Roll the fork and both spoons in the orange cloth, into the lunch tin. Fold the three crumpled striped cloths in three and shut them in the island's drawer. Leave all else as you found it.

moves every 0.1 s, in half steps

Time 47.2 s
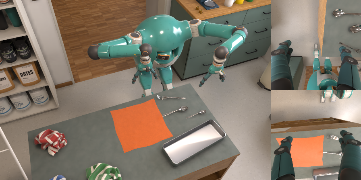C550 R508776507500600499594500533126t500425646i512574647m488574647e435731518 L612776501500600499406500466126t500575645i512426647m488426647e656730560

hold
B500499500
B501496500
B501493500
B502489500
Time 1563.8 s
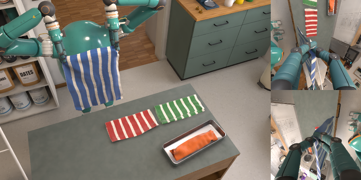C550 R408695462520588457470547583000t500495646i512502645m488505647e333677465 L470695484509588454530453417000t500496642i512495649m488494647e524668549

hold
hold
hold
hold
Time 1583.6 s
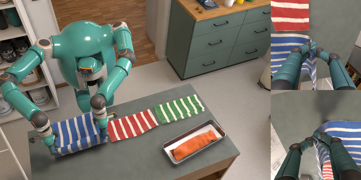C550 R394779383506599484467517593000t500495646i512501645m488505647e336718445 L454779407506599484533483407000t500496642i512495649m488493648e483713485

R505518485 L505518485
R503520493 L501520494
R500522502 L498522502
R496522509 L496520509498500500500
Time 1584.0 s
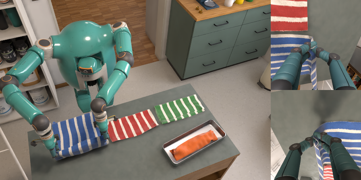C550 R394783383506599484467517593000t500495646i512501645m488505647e338721444 L454783407506599484533483407000t500496642i512495649m488493648e481717484

R493518516496500499500 L497518515496500499500
R494514522493500497500 L496514519496498499500
R492512524 L492510524496500499500e522480508
R490510524496500499500 L491510526494500499500
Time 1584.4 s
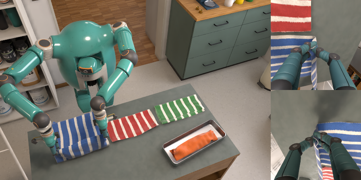C550 R393786388507598480467521592000t500495646i512501645m488505647e331721447 L453786411507598480533478408000t500496642i512495649m488493648e487713486

R490508524493500497500 L491510528494500499500
R491510526493500497500 L493510528495500497500
R491508526493500497500 L492508524495500497500
R490510524494500499500 L490510524494500499500
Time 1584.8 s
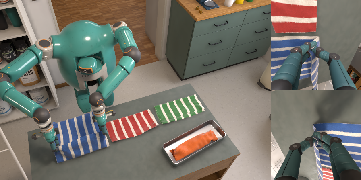C550 R391788392509596475468526591000t500495646i512501645m488505647e325721449 L451788416508597476532474409000t500496642i512495649m488493648e490711487

R492512522494500499500e480492512 L492514524494500499500
R494516522493500497500 L494516522493500497500
R492514520493500497500 L494516522493500497500
R492520520495500497500 L492518522494500499500
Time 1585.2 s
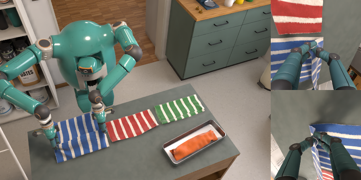C550 R389792397511595471468531589000t500495646i512501645m488505647e321720451 L449792421510595471531469410000t500496642i512495649m488493648e492708488

R494516520493500497500 L494516520493500497500
R492516522493500497500 L494516520493498497500
R492518520493500497500 L494518522493498497500
R492520520494500499500 L494518520493500497500
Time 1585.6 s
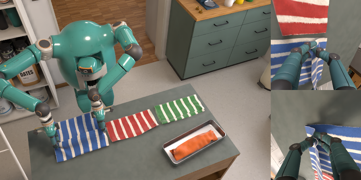C550 R388795401513593466469537588000t500495646i512501645m488505647e316721454 L448795425512593466531464412000t500496642i512495649m488493648e492707488

R494518520494500499500 L494520520493500497500
R494518520493502497500 L494520520493500497500
R493520518491500498500 L494518520493500497500
R491520518491500498500 L494518520491500498500
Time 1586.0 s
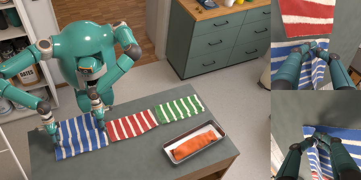C550 R386800405514591460469542585000t500495646i512501645m488505647e313723456 L446799429514591461530458414000t500496642i512495649m488493648e491707488

R491518518491500498500 L494520520491500498500
R494518520493500497500 L494520520493500497500e489498496
R494520520493500497500 L494518522493500497500
R492518520491500498500 L494516520491500498500
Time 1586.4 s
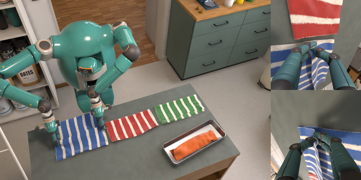C550 R385804409516588455471547583000t500495646i512501645m488505647e310725458 L445804433516588455529453417000t500496642i512495649m488493648e489707487

R494512520491500498500 L496514519493500497500
R496508513 L496510513496500499500
R499504504
hold
hold
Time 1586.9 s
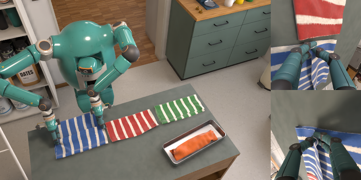C550 R384805412517587453471550582000t500495646i512501645m488505647e308726459 L444805435517587453529450418000t500496642i512495649m488493648e488708487

L500500502
Rt500525484m500478488 Li500525486
R498500502502500500500t500517489i500491494m500485491 L499500504504500501500t500491493i500517490m500515491
R497500507506500501500t500501497i500504500m500500497 L497500507507500503500t500508500i500501495m500502496
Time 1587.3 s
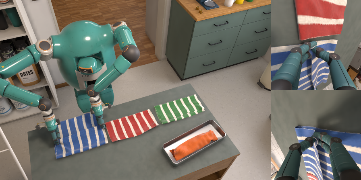C550 R384805412517587454471549582000t500495645i512502645m488505647e308726459 L444805436516588455529452417000t500496641i512495648m488493647e488708487

R496500509509500502500t500489500i500513502m500510499 L495502507507500503500t500520504i500491498m500492499
R496500509509500502500t500487500i500515502m500511499 L496502509507500503500t500522505i500488499m500490500
R498502509507500503500t500487501i500514501m500511500 L496500509507500503500t500523506i500488500m500491500
R498502509507500503500t500494501i500506501m500505501 L498500509507500503500t500509502i500494500m500495500
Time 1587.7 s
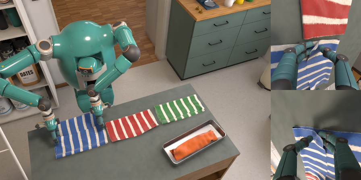C550 R383806414515590459470544585017t500482645i512517646m488516646e308725459 L443805438514590459530457415018t500519646i512484646m488484647e489708487

R498500509509500502500t500499501 L497502507509500502500t500501500i500499500m500499500
R498500509509500502500t500501500i500499500 L496500509509500502500
R498500509509500502500m500499500 L496500509509500502500
R498500509509500502500 L498500509509500502500
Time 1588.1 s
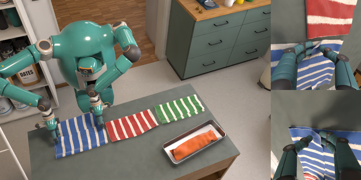C550 R383806416513593465469537587017t500483645i512517647m488517647e309724459 L442806440512593465531463413017t500518646i512484646m488484647e490708487

R498500509509500502500i500499500 L497500507509500502500t500499500
R498500509509500502500 L496500509509500502500
R498500509509500504500 L496500509509500502500
R496500511509500504500 L496500509509500504500e500496502
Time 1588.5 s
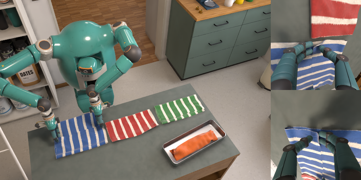C550 R382806418511595471468531590016t500483645i512516647m488516647e309724458 L441806442511595471532469410016t500517646i512484646m488484647e491709487

R496500509507500503500 L496500509507500505500e500496502
R498498509506500501500 L496498509507500503500e502500502
R498500509504500501500 L496500509
R498498509502500502500 L497498507502500500500
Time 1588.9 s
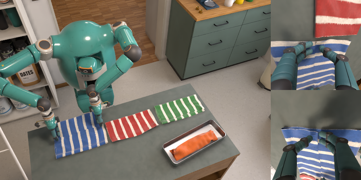C550 R381806420510596475468527591016t500483645i512516647m488516647e310723458 L440806444509596475532473409016t500517646i512484646m488484647e491708488

R496498509502500502500 L498498509502500500500
R496496509 L496496509
R498498509502500500500 L496498509502500502500
R498498509502500502500 L496498509
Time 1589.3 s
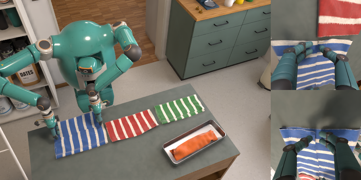C550 R380805422509597476468525591016t500483645i512516647m488516647e309722459 L440805446508597476532475409016t500517646i512484646m488484647e491708488

R498498509502500502500 L498498511502500502500
R498498509 L498498509
R497498507 L499498504502500500500
hold
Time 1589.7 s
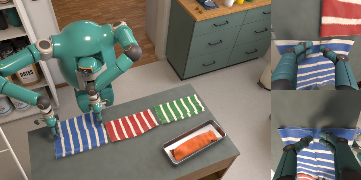C550 R380805424509597477468525591016t500483645i512516647m488516647e308722460 L439805448508597478532476408016t500517646i512484646m488484647e491707488

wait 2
R502500500
R506500501 L504500501 B500498499
R512500500 L511500502 B499496499
R516500499 L517500503 B498493498
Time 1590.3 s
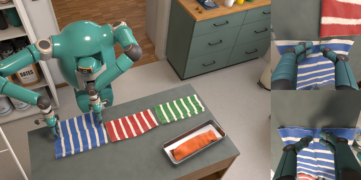C550 R380805424508597477468525591016t500483645i512516647m488516647e308722459 L439805447508597478532476408016t500517646i512484646m488484647e491707488

R520500500502498500500e518498486 L519502504500498500500 B498492497
R525500501 L524500506 B498490497
R531502502500498500500 L529500504500498500500 B498488496
R535500501 L532500506500498500500 B498487496
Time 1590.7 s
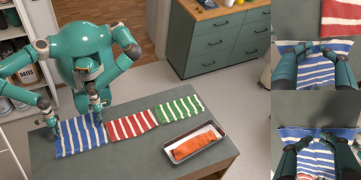C550 R380805424508597477468524592016t500483645i512516647m488516647e307723455 L439805448508597477533476409016t500517646i512484646m488484647e490706488

R535500501500498500500 L534500506 B497486495
R537500503 L536500507500498500500 B497486495
R539500503500498500500 L538500507 B497485495
R539500503 L538500507500498500500 B497485495
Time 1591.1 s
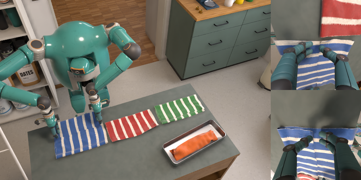C550 R380805424508597477468524592016t500483645i512516647m488516647e306725452 L439805448508597477532476409016t500517646i512484646m488484647e490705489

R539500503500498500500 L536500507 B497485495
R539500503 L536500505500498500500 B497485495
R537500501500498500500 L536500505e521492512 B497486495
R533500502500498500500 L532500506500498500500 B497487496
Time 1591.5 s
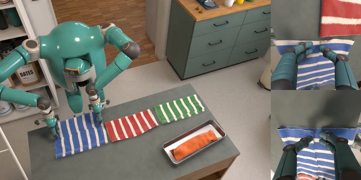C550 R380805424508597477468524592016t500483645i512516647m488516647e305727449 L439805447508597477532476408016t500517646i512484646m488484647e488704490

R529500503500498500500 L528500507500498500500 B497489497
R527498501 L525500505500498500500 B498490497
R523500502500498500500 L521500504 B498491497
R516500501 L516500501 B499493497
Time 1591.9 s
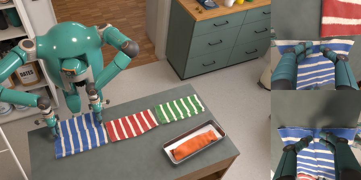C550 R380805424508597478468524592016t500483645i512516647m488516647e304728447 L439805448508597477532476409016t500517646i512484646m488484647e487704491

R510500500 L511500502 B499496498
R508500500 L506500501500498500500
hold
hold
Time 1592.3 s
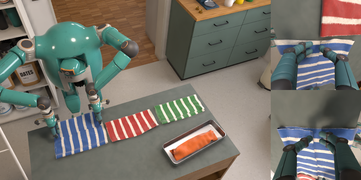C550 R380805424508597478468524592016t500483645i512516647m488516647e304728447 L439805448508597477533476409016t500517646i512484646m488484647e487704491

L500500500
hold
hold
hold
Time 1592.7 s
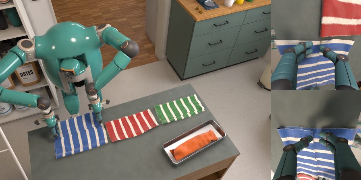C550 R380805424508597478468524592016t500483645i512516647m488516647e304728447 L439805448508597477533476409016t500517646i512484646m488484647e487704491

R497490507t500496500i500504500m500504500 L497490507t500504500i500496500m500496500
R492480514498500500500t500487500i500513500m500513500 L497482515t500513500i500487500m500487500
R491478518t500480500i500521500m500521500 L495478517498500498500t500521500i500479500m500480500
R493482518498500498500t500480500i500520500m500520500 L495482517t500520500i500480500m500480500
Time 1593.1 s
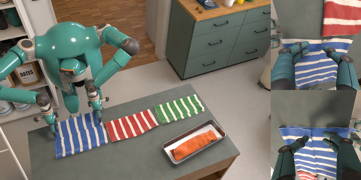C550 R379801427508597476468525591045t500468646i512530647m488530647e302726447 L438801451508597476533475409045t500532646i512470647m488470647e488701492

R493484516t500487500 L495484517498500498500
R491484518498500500500 L495486517
R491488518498500500500 L493488518
R493490518 L493490518498500500500
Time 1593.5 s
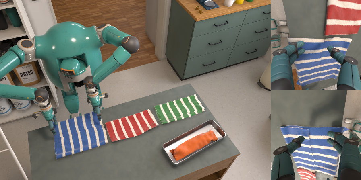C550 R377798431509596475468527591063t500459646i512539647m488539647e299724449 L437798454509596475533474409063t500541646i512461646m488461647e488699494

R494494520498500498500 L494494520
R494498520 L494496520498500498500
R492502520498500500500 L494500522
R492502522498500500500 L492502524498500498500
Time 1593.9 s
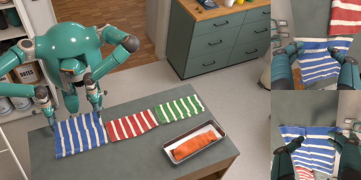C550 R375798435509596473468529590063t500459646i512539647m488540647e297724450 L436797459510596473532472410063t500541646i512461646m488460647e488697494

R491504526498500498500 L491506526e491496496
R491506526498500498500 L489506527498500498500e489496494
R491508528498500498500 L491508526496500499500e491502494
R491510526496500501500 L491510526
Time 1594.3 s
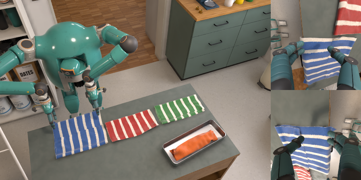C550 R373799441511595471468531590063t500459646i512539647m488540647e295724451 L434799465510595471532469411063t500541646i512461646m488460647e486697493

R490512524496500501500 L493512526498500500500
R494510524498500498500 L492510522498500498500
R494512520498500498500 L493512518498500498500
R494514513498500498500 L495514515498500498500
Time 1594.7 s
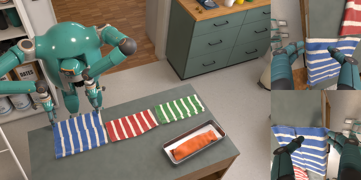C550 R372802445511594469469533589063t500459646i512539647m488540647e294727451 L432802469511594469532467411063t500541646i512461646m488460647e484699491

R496514509496500499500 L498514511496500499500
R499516504493500497500 L499516504493500497500
R498520502491500498500 L500520502491500496500
R498522502489500496500 L500522502489500496500e482522483
